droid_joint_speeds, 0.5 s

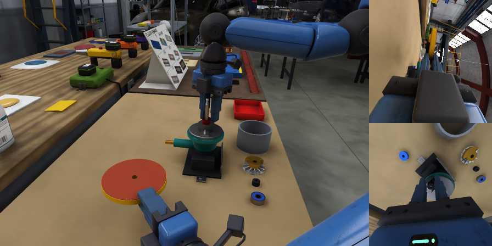R joints -15 15 81 0 -96 -57, 515 -98 121, 0 0 -100, -95 31 0, 24. L joints 29 9 39 107 -72 -45, 523 230 95, 80 -59 0, 0 0 100, 10. Torso joints 845. Base. Camera 336 523 416, 34 -83 -44, -92 -39 1

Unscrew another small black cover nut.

[-0.01, 0.00, 0.00, 0.00, 0.00, 0.30, 0.88, 0.00, 0.00, 0.00, 0.00, 0.00, 0.00, 1.00, 0.000, 0.000, 0.000, 0.000]
